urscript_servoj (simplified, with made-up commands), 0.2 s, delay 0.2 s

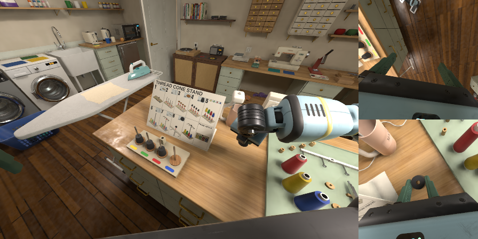R joints 114 55 -108 124 -119 95 123, 450 -330 151, 29 -42 -86, -81 -59 1, 33. L joints 133 89 -86 132 -68 111 -107, 280 396 310, 0 0 -100, -43 90 0, 110. Torso joints 477. Base. Camera 147 -8 565, 74 -7 -67, -10 -100 0
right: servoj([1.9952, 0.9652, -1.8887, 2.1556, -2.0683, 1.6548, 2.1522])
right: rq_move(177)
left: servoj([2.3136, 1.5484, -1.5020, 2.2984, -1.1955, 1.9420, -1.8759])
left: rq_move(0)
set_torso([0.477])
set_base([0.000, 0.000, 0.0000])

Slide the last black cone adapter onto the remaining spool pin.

right: servoj([1.9845, 0.6900, -1.8214, 2.1355, -1.9804, 1.7311, 2.2823])
right: rq_move(199)
left: servoj([2.3113, 1.5491, -1.5042, 2.2986, -1.1975, 1.9395, -1.8771])
set_torso([0.478])
